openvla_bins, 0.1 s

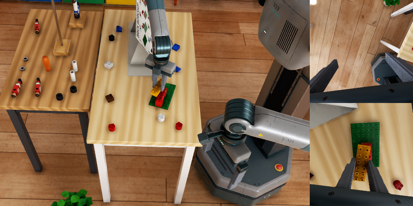R 17 -78 1674, -5 61 79, 88 40 -25, 30. L 194 191 1083, -4 61 79, -44 -72 53, 128. Base. Camera 1365, 5 -61 -79

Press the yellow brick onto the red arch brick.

130 132 131 128 125 124 0 128 128 128 128 128 128 255 128 128 128
